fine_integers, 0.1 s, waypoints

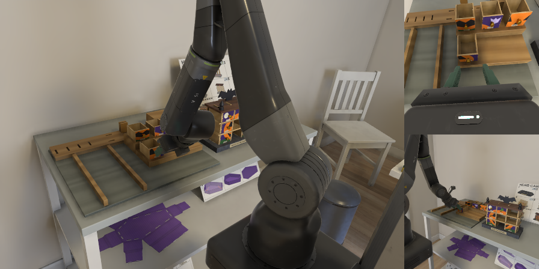R 507 23 82, 71 -1 -71, -1 -100 1, 52. Base. Camera -162 448 547, 68 -58 -45, -62 -78 7
50654,2304,8181,28933,-79,11987,5217,0,0,0

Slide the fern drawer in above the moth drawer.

50992,3167,8245,28960,-208,12093,5217,-34,-22,8
